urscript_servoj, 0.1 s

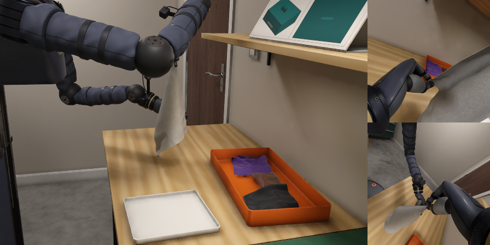R joints 74 24 -58 91 106 -84 -44, 476 2 369, -3 10 -99, -32 94 10, 0, tips 7 45 123, 17 48 125, 7 45 63, -10 43 56, -22 42 51. L joints 5 24 -31 109 13 -31 83, 524 40 155, 29 -84 -47, -95 -32 0, 0, tips 15 -40 125, 17 -51 126, 7 -44 65, -10 -41 58, -21 -41 52. Torso joints 804. Base. Camera 265 -1173 520, 20 94 -28, 98 -20 2
servoj([1.2880, 0.4224, -1.0129, 1.5925, 1.8447, -1.4731, -0.7706]) # right
rq_move(255) # right
set_thumb([0.007, 0.045, 0.123]) # right
set_index([0.017, 0.048, 0.125]) # right
set_middle([0.007, 0.045, 0.063]) # right
set_ring([-0.010, 0.043, 0.056]) # right
set_little([-0.022, 0.042, 0.051]) # right
servoj([0.0833, 0.4210, -0.5471, 1.8996, 0.2339, -0.5493, 1.4435]) # left
rq_move(255) # left
set_thumb([0.015, -0.040, 0.125]) # left
set_index([0.017, -0.051, 0.126]) # left
set_middle([0.007, -0.044, 0.065]) # left
set_ring([-0.010, -0.041, 0.058]) # left
set_little([-0.021, -0.041, 0.052]) # left
set_torso([0.804])
set_base([0.000, 0.000, 0.0000])

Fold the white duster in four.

servoj([1.2845, 0.4291, -1.0108, 1.5932, 1.8457, -1.4753, -0.7764]) # right
set_thumb([0.017, 0.064, 0.115]) # right
set_index([0.020, 0.030, 0.116]) # right
set_little([-0.021, 0.042, 0.052]) # right
servoj([0.0975, 0.4419, -0.5539, 1.9054, 0.2522, -0.5669, 1.4376]) # left
set_thumb([0.017, -0.062, 0.116]) # left
set_index([0.020, -0.031, 0.117]) # left
set_middle([0.007, -0.045, 0.063]) # left
set_ring([-0.010, -0.041, 0.057]) # left
set_little([-0.021, -0.041, 0.051]) # left
set_base([0.000, 0.000, 0.0003])
